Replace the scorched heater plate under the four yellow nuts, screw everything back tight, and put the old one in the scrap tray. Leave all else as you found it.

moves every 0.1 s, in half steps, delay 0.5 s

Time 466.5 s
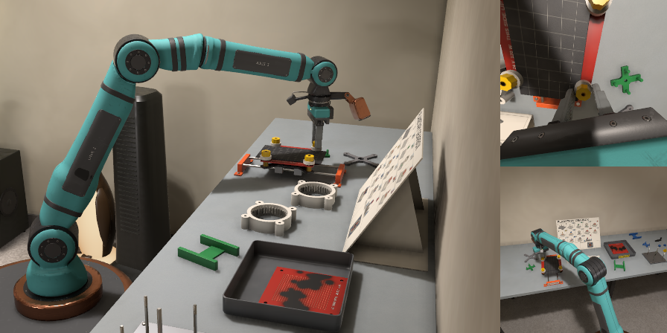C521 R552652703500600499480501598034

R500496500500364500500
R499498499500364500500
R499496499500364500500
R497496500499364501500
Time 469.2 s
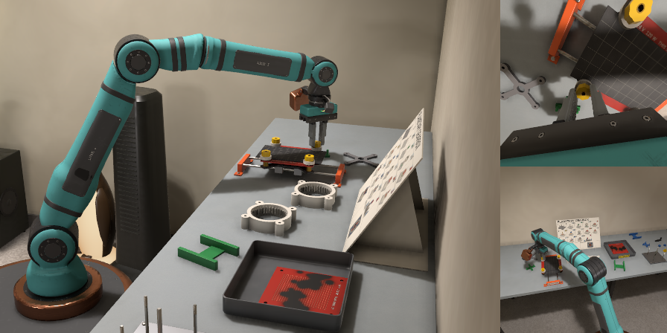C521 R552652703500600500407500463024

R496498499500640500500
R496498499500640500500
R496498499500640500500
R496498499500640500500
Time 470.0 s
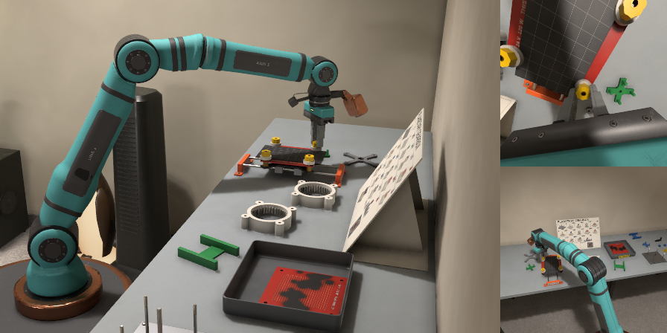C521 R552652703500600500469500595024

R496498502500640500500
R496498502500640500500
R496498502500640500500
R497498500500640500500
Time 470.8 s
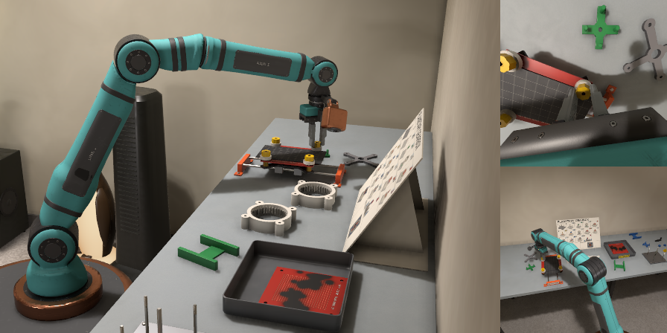C521 R552652703500600500597500525024

R497498500500584500500
R497498500500546500500
R497498500500520500510
hold
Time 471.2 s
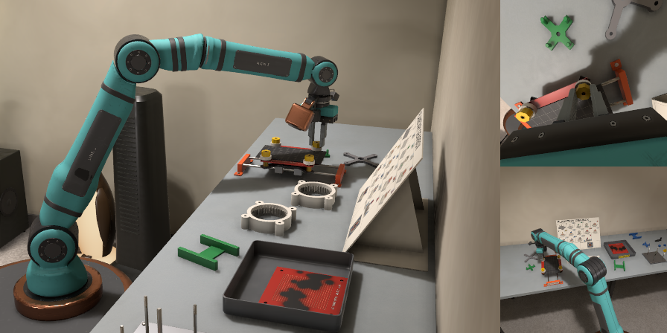C521 R552652703500600500584500446024

hold
hold
R499498501501498499500
R499498501501470499500
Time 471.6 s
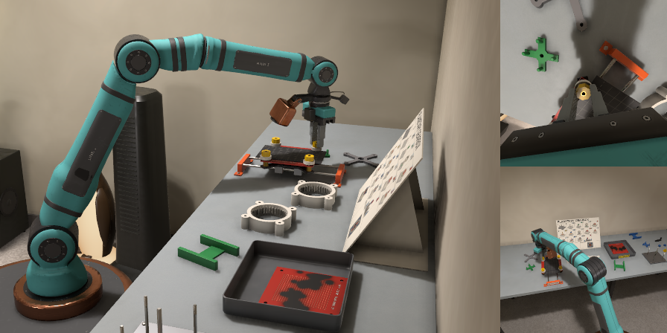C521 R552652703500600500549500413024

R497498500500428500500
R499496499500388500500
R499496499500368500500
R499496499500362500500
R499498499500360500500
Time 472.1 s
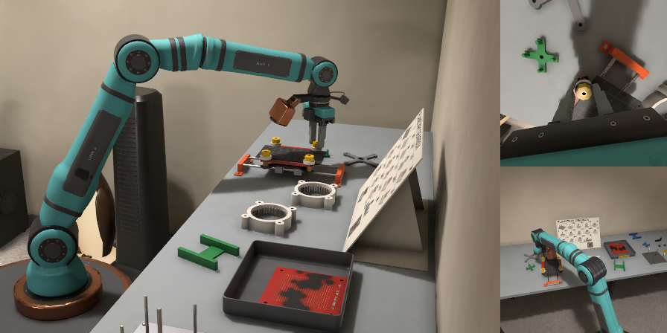C521 R552652704500600500549500413034

R499498499499362499500
R499498499499362499500
R497498500500362497500
R497496500500362500500
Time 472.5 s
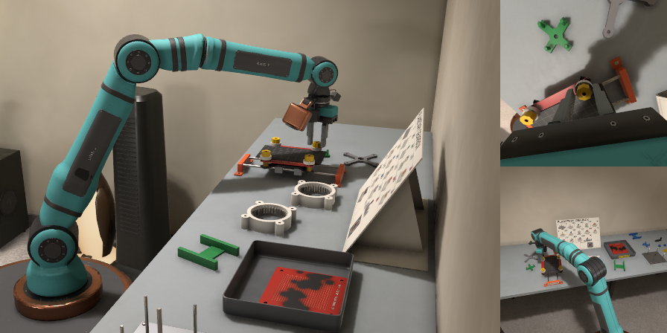C521 R552652703500600500591501458034

R497498500500362500500
R499496499500362500500
R499498499501362499500
R499496499501362499500
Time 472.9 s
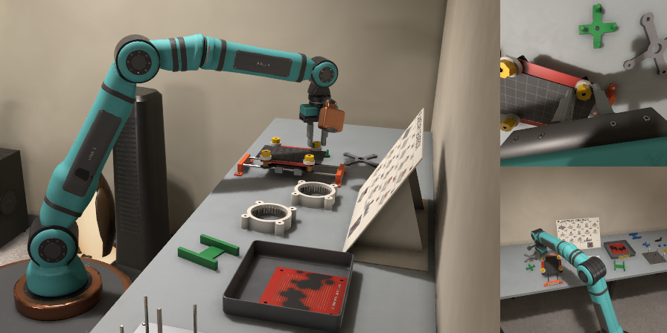C521 R552652703500600499593501537034

R499498499501362499500
R497498500500362500500
R497498500500362500500
R497496500500362500500
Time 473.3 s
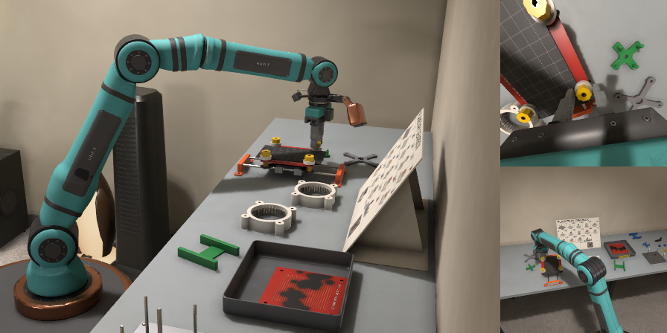C521 R552652703500600499536501593034

R499496499500362500500
R499496499501362501500
R500498500501362501500
R500498500501362501500
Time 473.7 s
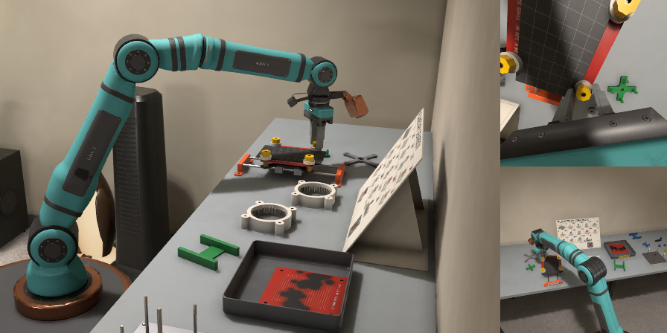C521 R552652703500600499457501590034

R499498499500362500500
R499496499500388500500
R497496500500430500500
R497496500500472500466
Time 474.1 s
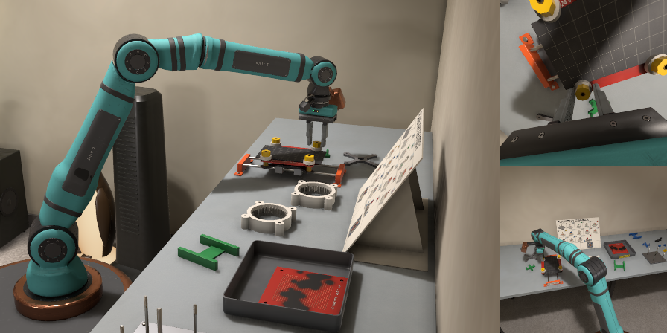C521 R552652703500600500405500530034

R497498500
R499498499
hold
hold
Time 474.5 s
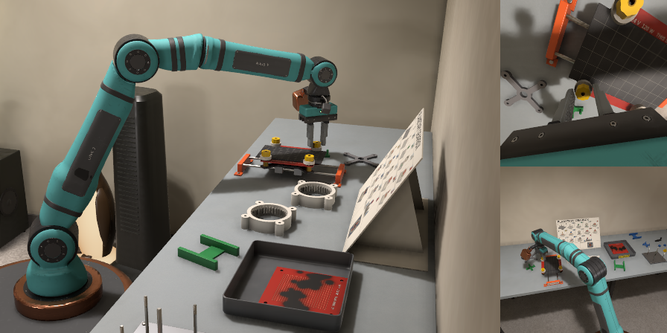C521 R552652703500600500410500457034

hold
hold
hold
hold
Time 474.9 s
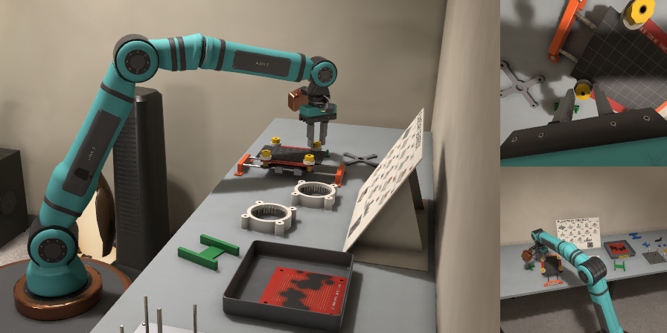C521 R552652703500600500413500451034

hold
R497496500500544500500
R497498500500590500500
R497498500500628500500
R497498500500638500500
R497498500500638500500
R496498499500638500500
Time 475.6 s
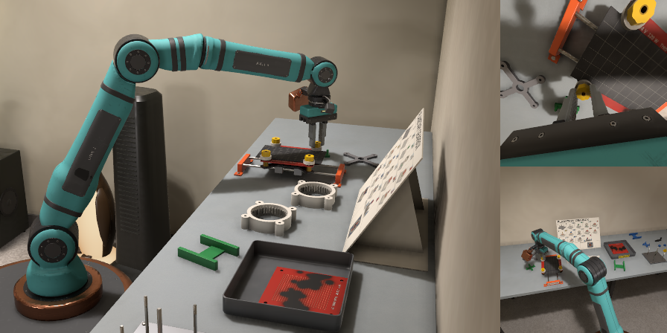C521 R552652703500600500413500451024

R496498499500638500500
R496498499500638500500
R496498499500638500500
R496498499500638500500
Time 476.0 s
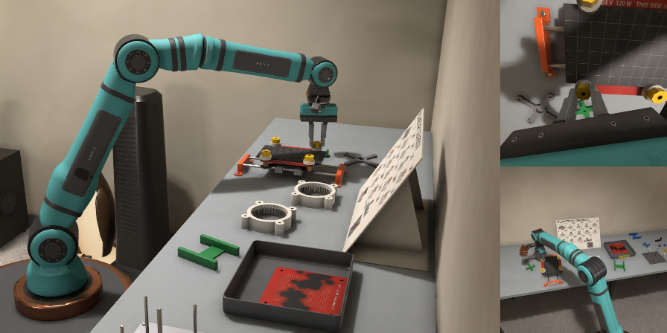C521 R552652703500600500400500509024

R496498499500640500500
R496498499500640500500
R496498499500640500500
R497498500500632500500
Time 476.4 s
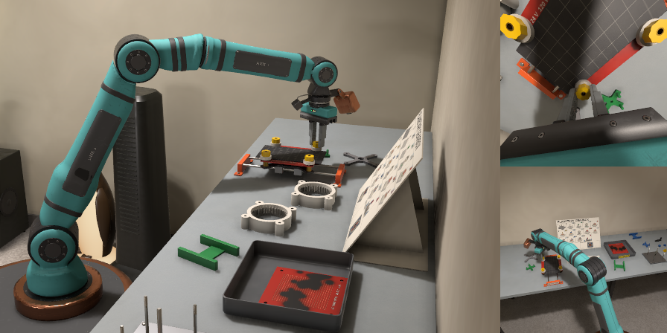C521 R552652703500600500438500579024

R496498502500604500500
R496498502500572500500
R496498502500548500500
R497498500500538500500
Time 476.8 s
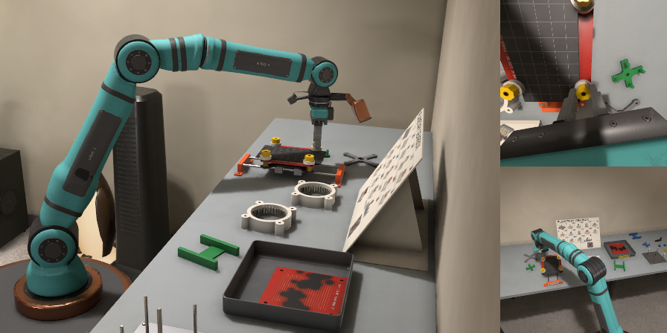C521 R552652703500600500515500599024

R497498500500536500500
R497498500500536500500
R496498502500538500500
R496498502500536500500
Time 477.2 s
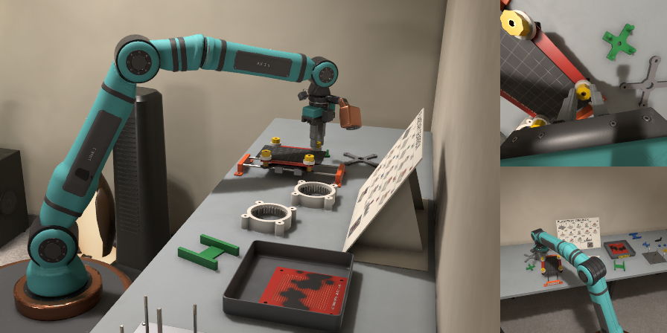C521 R552652703500600500572501570024

R496498502500530500500
R496498502500522500500
R497498500500498500500
hold
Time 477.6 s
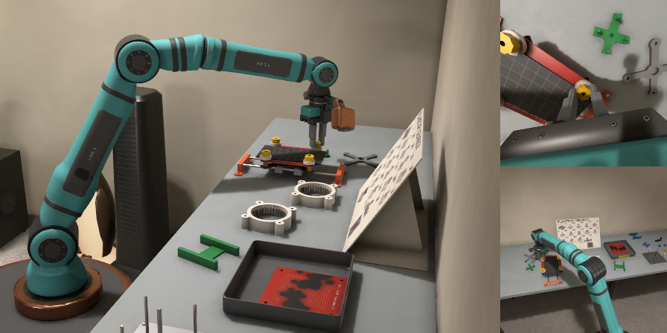C521 R552652703500600500585501553024

hold
hold
hold
R497498500500496500516
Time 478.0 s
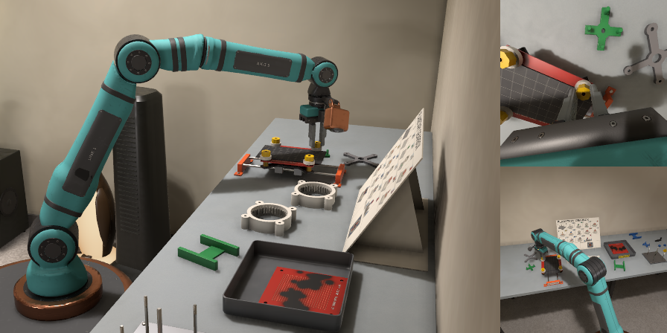C521 R552652703500600500592500538024

hold
hold
hold
R500496500
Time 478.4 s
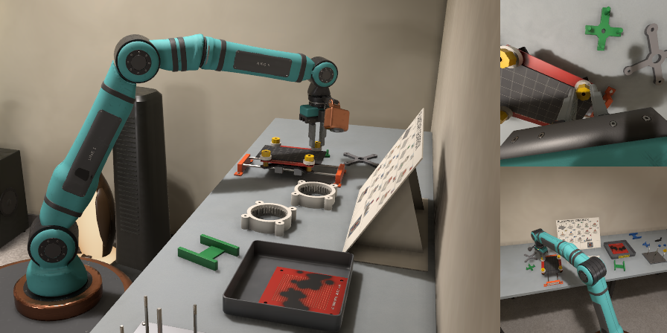C521 R552652703500600500592500540024

R500486500500494500500
R499470499500488500500
R493448499500478500500
R483430498500468500500
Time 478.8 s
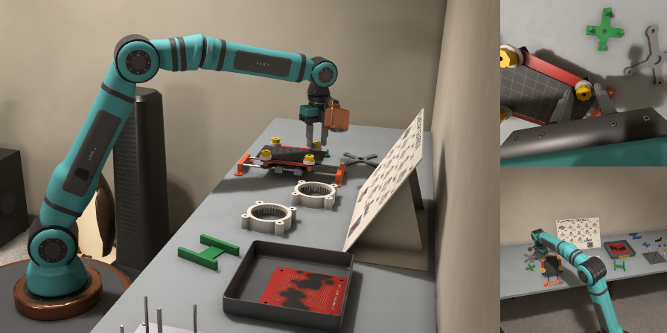C521 R552652703500600500591500541040

R456422498500462500500
R425422494501458499500
R393426493501458499500
R378428492500458500500
R372432492500460500500
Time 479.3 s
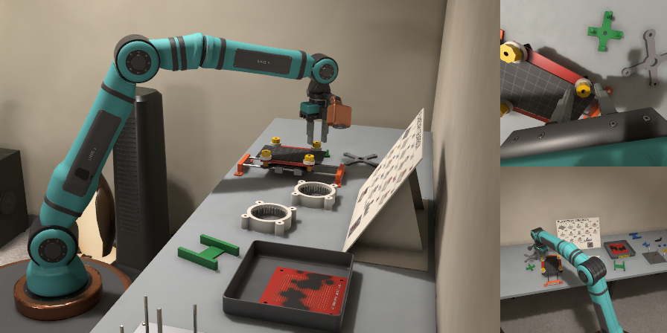C521 R552649703500600500588500547040

R369434493500460500500
R368434491500460500500
R371432491500460500500
R389442492501464501500
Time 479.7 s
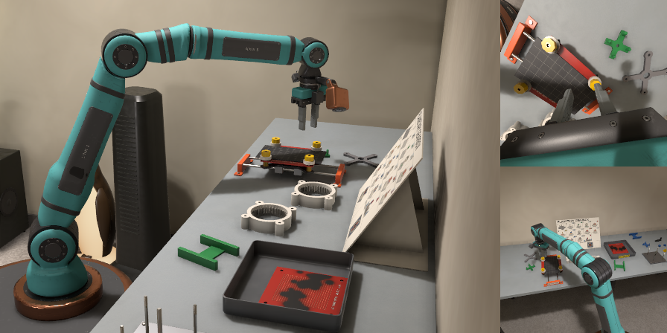C521 R542636703500600500575500566040

R412454493501472501500
R445472496500482503500
R472486499
hold
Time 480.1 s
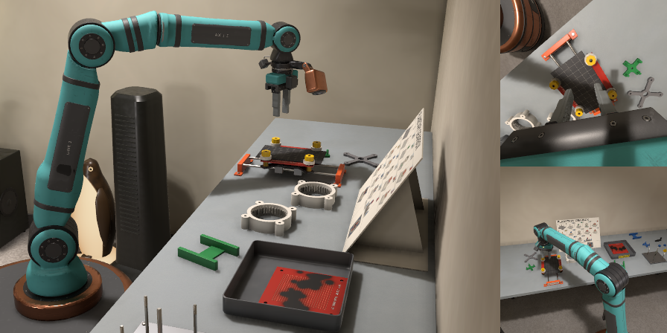C521 R520625701501600500557500582040

R497496500500500500500
R499496499
hold
hold
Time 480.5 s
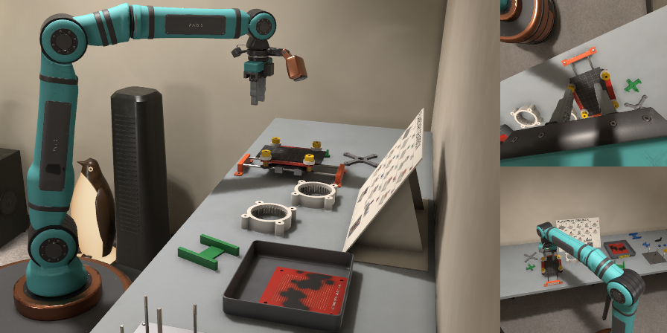C521 R504617700500600500541500591040

hold
hold
hold
hold
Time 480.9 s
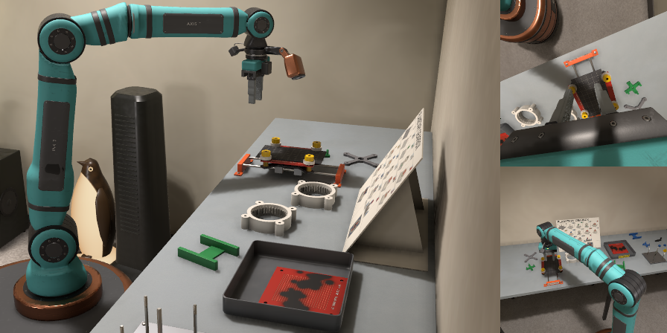C521 R503616700500600500540500592040

hold
hold
hold
hold
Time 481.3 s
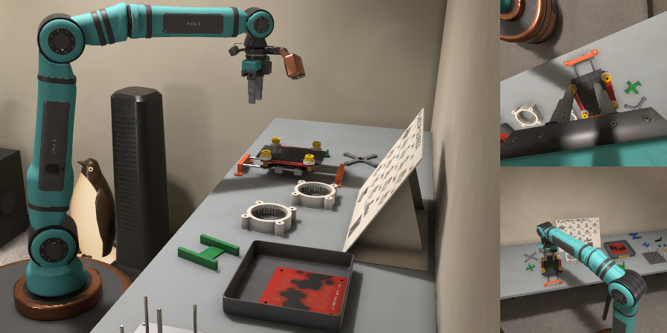C521 R503616700500600500540500592040

hold
hold
hold
hold
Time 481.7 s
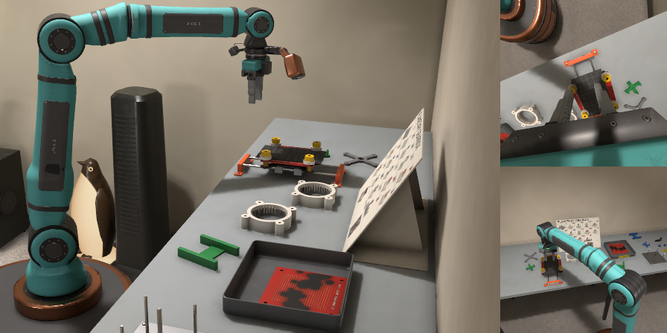C521 R503616700500600500540500592040

done
